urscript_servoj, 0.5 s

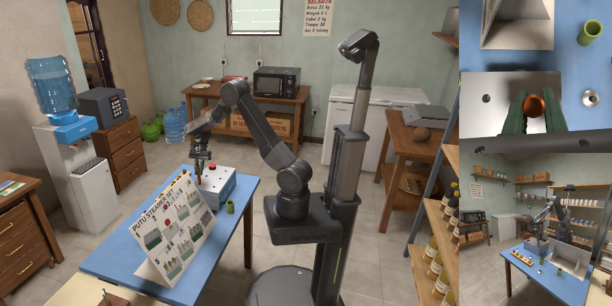R joints 39 49 73 27 69 59, 487 -305 193, 15 42 -90, 94 -34 0, 17. Torso joints 515. Base. Camera 368 1012 998, -3 -88 -47, -100 6 -4
servoj([0.6854, 0.8587, 1.2787, 0.4638, 1.2021, 1.0226])
rq_move(216)
set_torso([0.515])
set_base([0.000, 0.000, 0.0000])

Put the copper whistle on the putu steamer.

servoj([0.6852, 0.8920, 1.2887, 0.4681, 1.1574, 1.0015])
rq_move(255)
